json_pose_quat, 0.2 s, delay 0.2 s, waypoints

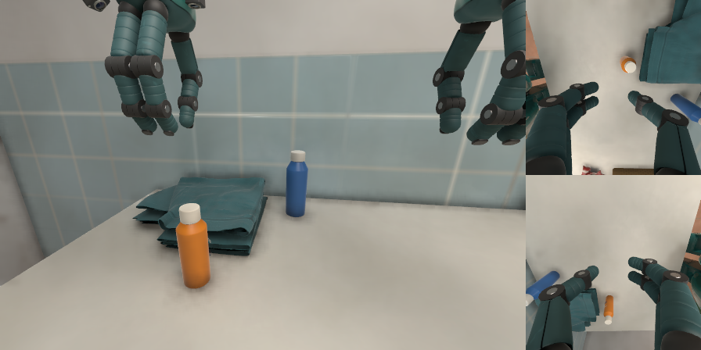R 442 -153 266, 1 -1 -100, -100 0 -1, 41, tips 0 -30 146, 12 29 147, -12 29 147. L 438 146 268, 0 1 -100, 100 -1 0, 41, tips 0 30 145, 12 -29 147, -12 -29 147. Base. Head 8 18. Camera 200 13 282, 94 13 -31, 14 -99 0
{"right": {"position": [0.442, -0.153, 0.266], "rotation": [0.002, -0.706, 0.708, -0.007], "gripper": 0.041, "thumb": [0.000, -0.030, 0.146], "index": [0.012, 0.029, 0.147], "middle": [-0.012, 0.029, 0.147]}, "left": {"position": [0.438, 0.146, 0.268], "rotation": [0.005, -0.712, -0.702, -0.003], "gripper": 0.041, "thumb": [0.000, 0.030, 0.145], "index": [0.012, -0.029, 0.147], "middle": [-0.012, -0.029, 0.147]}, "base": [0.000, 0.000, 0.000], "head": [0.138, 0.314]}

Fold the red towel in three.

{"right": {"position": [0.442, -0.153, 0.265], "thumb": [0.000, -0.029, 0.146]}, "left": {"position": [0.439, 0.146, 0.268], "gripper": 0.042}, "base": [-0.004, -0.027, 0.000], "head": [0.141, 0.315]}
